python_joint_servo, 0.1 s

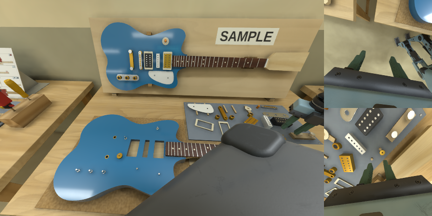R joints 119 137 -89 117 -90 93 -128, 120 -634 927, 0 0 -100, -95 -30 0, 31. L joints 129 85 -80 126 104 -107 8, 354 400 1032, 0 0 -100, -59 -81 0, 70. Torso joints 398. Base. Head -32 45. Camera 186 -43 1305, 60 -37 -71, -53 -85 0
right.servo_j([2.085, 2.391, -1.559, 2.039, -1.575, 1.617, -2.230])
right.gripper.move(0.031)
left.servo_j([2.256, 1.477, -1.404, 2.205, 1.813, -1.861, 0.131])
left.gripper.move(0.070)
torso.move(0.398)
base.move(0.000, 0.000, 0.000)
head.move(-0.557, 0.786)

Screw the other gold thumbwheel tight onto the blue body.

right.servo_j([2.086, 2.408, -1.590, 1.994, -1.601, 1.593, -2.307])
left.servo_j([2.251, 1.478, -1.407, 2.206, 1.809, -1.857, 0.130])
left.gripper.move(0.069)
torso.move(0.399)
head.move(-0.555, 0.785)
